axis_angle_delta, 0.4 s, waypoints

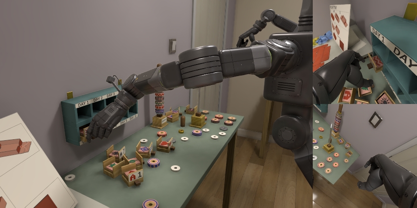R 421 -321 404, 0 0 -100, 87 50 0, 35, tips 15 13 124, 15 81 126, 6 43 74, -10 40 66, -22 39 59. L 394 671 155, 40 11 -91, 27 -96 0, 44, tips 15 -6 125, 15 -87 125, 6 -43 74, -10 -40 65, -22 -39 58. Base. Camera -316 993 499, 73 -61 -29, -64 -77 -1

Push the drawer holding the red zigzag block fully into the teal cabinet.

right position: -0.1 0.0 0.0; rotation: 0.98 0.21 0.01 0.1; gripper: 3.5; thumb: -0.1 0.0 0.0; index: 0.0 0.0 0.0; middle: 0.0 0.1 -0.1; ring: 0.0 0.0 0.0; little: 0.0 0.0 0.0
left position: 0.3 -3.5 0.0; rotation: -0.01 -0.02 -1.00 4.9; gripper: 4.4; thumb: 0.0 0.1 0.0; index: 0.0 -0.1 0.0; middle: 0.0 0.0 0.0; ring: 0.0 0.0 0.0; little: 0.1 0.0 0.1
base: 0.0 0.0 0.0
